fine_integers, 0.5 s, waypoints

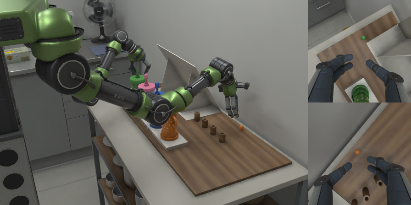R 798 -63 1004, 18 -19 -97, -71 -71 1, 35, tips 0 -27 145, 12 26 146, -12 26 146. L 585 494 1043, 24 21 -95, 80 -60 7, 30, tips 0 24 146, 12 -24 146, -12 -23 146. Base. Camera -38 -1155 1698, 35 83 -43, 91 -40 -4
79816,-6329,100368,27845,-11467,3630,3542,0,-2678,14513,1152,2582,14634,-1151,2565,14631,58463,49377,104266,-26947,-13659,-4748,3001,0,2372,14557,1151,-2351,14627,-1152,-2326,14641,0,0,0

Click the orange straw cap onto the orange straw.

82843,-7578,96489,27818,-11558,3814,3520,0,-2683,14509,1151,2588,14629,-1152,2571,14625,58461,49382,104258,-26950,-13660,-4739,2996,0,2358,14540,1152,-2356,14635,-1152,-2374,14642,0,4,0
